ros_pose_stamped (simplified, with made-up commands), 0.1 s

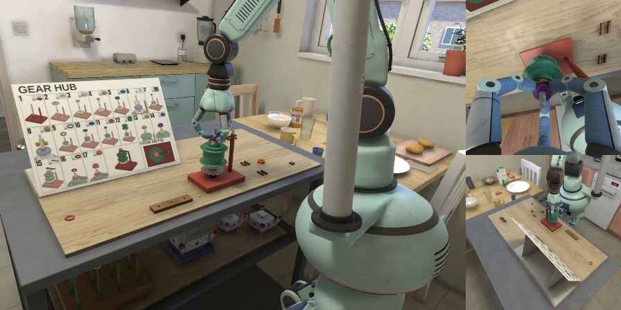R 325 121 150, 1 0 -100, -78 -63 -1, 26, tips 0 -22 131, 17 9 132, -19 13 132. Base. Camera -295 715 466, 62 -68 -39, -71 -70 8
pose: {position: {x: 0.3251, y: 0.1209, z: 0.1497}, orientation: {x: -0.902, y: 0.431, z: -0.003, w: 0.004}}
gripper: {position: 0.0263}
thumb: {thumb_x: 0.0000, thumb_y: -0.0216, thumb_z: 0.1313}
index: {index_x: 0.0165, index_y: 0.0095, index_z: 0.1321}
middle: {middle_x: -0.0185, middle_y: 0.0134, middle_z: 0.1323}
base: {forward: 0.0000, left: 0.0000, turn_left: 0.000}

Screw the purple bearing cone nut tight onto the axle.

pose: {position: {x: 0.3260, y: 0.1209, z: 0.1488}, orientation: {x: -0.903, y: 0.429, z: -0.003, w: 0.003}}
gripper: {position: 0.0360}
thumb: {thumb_x: 0.0000, thumb_y: -0.0258, thumb_z: 0.1318}
index: {index_x: 0.0231, index_y: 0.0129, index_z: 0.1321}
middle: {middle_x: -0.0225, middle_y: 0.0139, middle_z: 0.1322}
base: {forward: -0.0002, left: 0.0001, turn_left: 0.000}
